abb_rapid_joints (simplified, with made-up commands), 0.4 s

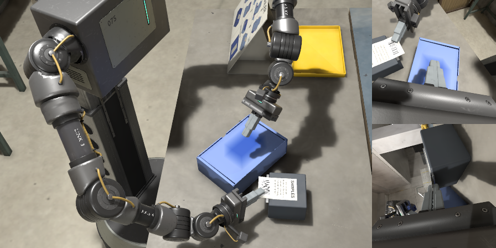R joints 49 31 -98 65 19 33 -28, 599 -91 79, 37 92 -13, -5 -12 -99, 0. L joints 82 28 -107 95 -33 19 -125, 490 33 168, -18 -69 -70, -97 25 0, 0. Torso joints 834. Base. Camera 933 -772 1259, -43 51 -75, 83 55 -11
T_ROB_R: MoveAbsJ [49.1,30.9,-97.9,65.0,19.0,33.0,-28.4], v10, fine, tool0;
T_ROB_R: g_MoveTo 0.3;
T_ROB_L: MoveAbsJ [82.0,28.3,-107.3,95.0,-33.4,18.9,-124.6], v10, fine, tool0;
T_ROB_L: g_MoveTo 0.0;
Set_torso [834.1];
Set_base [0.0,0.0,0.0];

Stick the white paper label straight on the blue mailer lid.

T_ROB_R: MoveAbsJ [54.2,35.0,-100.8,74.4,18.5,27.3,-26.8], v100, fine, tool0;
T_ROB_R: g_MoveTo 0.0;
T_ROB_L: MoveAbsJ [81.9,28.2,-107.3,95.0,-33.4,18.9,-124.6], v10, fine, tool0;
